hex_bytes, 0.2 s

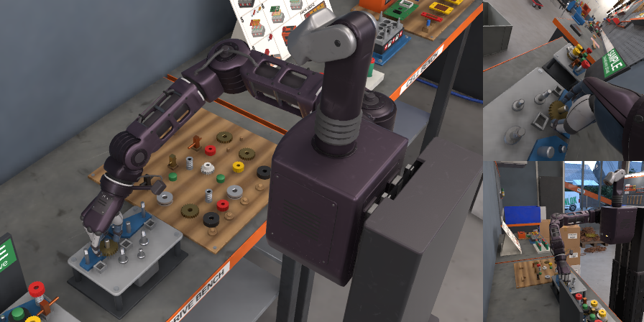R -235 1022 884, 0 100 -1, -59 -1 -80, 22, tips 12 16 104, 12 62 105, 5 38 53, -8 35 48, -18 34 44. Base. Camera 1990, 2 67 75, 100 -3 0

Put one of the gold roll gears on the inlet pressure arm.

800800800800800800EA77F97AF80E7FA84280E800800800800800800800800800800800800
